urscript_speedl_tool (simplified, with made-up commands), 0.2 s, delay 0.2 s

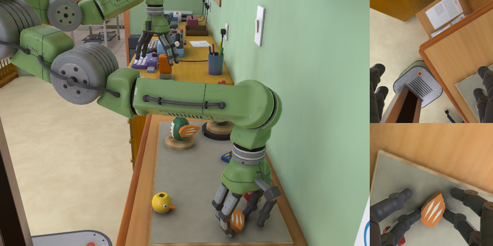R 119 465 514, 0 100 0, -91 0 -42, 52, tips 19 -34 147, 18 34 147, -18 24 148, -18 -23 148. L -100 298 1166, 0 100 0, 85 0 -53, 126, tips 18 74 147, 18 -74 147, -18 -74 147, -18 74 147. Base. Camera 492, 0 43 90, 100 -1 0

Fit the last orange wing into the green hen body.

right: speedl(in_tool([-0.066, 0.007, -0.037, 0.24, 0.40, -0.13]), a=5)
right: rq_move(149)
right: set_thumb([0.000, 0.000, 0.000])
right: set_index([0.000, 0.000, 0.000])
right: set_middle([0.000, 0.000, 0.000])
right: set_ring([0.000, 0.000, 0.000])
left: speedl(in_tool([0.000, 0.002, 0.000, 0.00, 0.00, 0.00]), a=5)
left: rq_move(0)
left: set_thumb([0.000, 0.000, 0.000])
left: set_index([0.000, 0.000, 0.000])
left: set_middle([0.000, 0.000, 0.000])
left: set_ring([0.000, 0.000, 0.000])
set_base([0.000, 0.000, 0.00])
